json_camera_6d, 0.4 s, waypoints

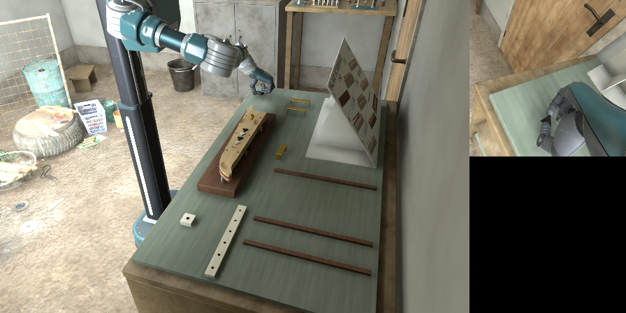R 118 -257 1512, 4 81 59, 98 -14 13, 5, tips 18 32 106, 18 60 108, 7 44 68, -10 41 61, -21 40 55. Base. Camera 700, -4 -81 -59
{"arm": {"position": [0.118, -0.257, 1.512], "rotation": [-0.183, -0.575, 0.797, 0.982, -0.139, 0.125], "gripper": 0.005, "thumb": [0.018, 0.032, 0.106], "index": [0.018, 0.060, 0.108], "middle": [0.007, 0.044, 0.068], "ring": [-0.010, 0.041, 0.061], "little": [-0.021, 0.040, 0.055]}, "base": [0.000, 0.000, 0.000]}

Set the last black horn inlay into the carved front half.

{"arm": {"position": [0.103, -0.254, 1.442], "rotation": [-0.183, -0.575, 0.797, 0.982, -0.139, 0.125], "gripper": 0.002, "thumb": [0.018, 0.033, 0.105], "index": [0.018, 0.057, 0.107], "middle": [0.007, 0.044, 0.068], "ring": [-0.010, 0.040, 0.061], "little": [-0.021, 0.040, 0.055]}, "base": [0.000, 0.000, 0.000]}
